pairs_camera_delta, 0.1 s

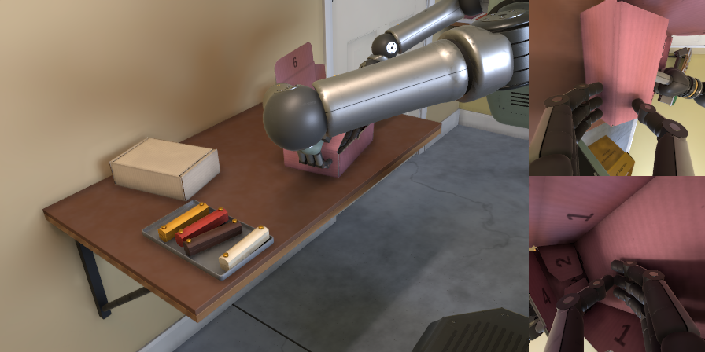R 194 -78 1479, -45 89 5, 64 28 72, 0, tips 0 -13 142, 23 1 146, 0 2 144, -23 0 145. L 151 -72 1349, 42 24 88, 32 -94 11, 43, tips 0 32 146, 23 -28 147, 0 -29 147, -23 -29 147. Base. Camera 695, -8 -87 -49

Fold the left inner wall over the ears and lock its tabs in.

R: position x=+5 y=+10 z=+2 rotation rx=-0.5 ry=+0.3 rz=-0.3 grip=+7 thumb thumb_x=+0 thumb_y=+0 thumb_z=+0 index index_x=+0 index_y=+1 index_z=+0 middle middle_x=+0 middle_y=+12 middle_z=+4 ring ring_x=+0 ring_y=+2 ring_z=+1 | L: position x=+2 y=+4 z=+6 rotation rx=-7.9 ry=-2.2 rz=+4.1 grip=+3 thumb thumb_x=+0 thumb_y=+4 thumb_z=+0 index index_x=+0 index_y=+0 index_z=+0 middle middle_x=+0 middle_y=+0 middle_z=+0 ring ring_x=+0 ring_y=+0 ring_z=+0 | base forward=+0 left=+0 turn_left=+0.0
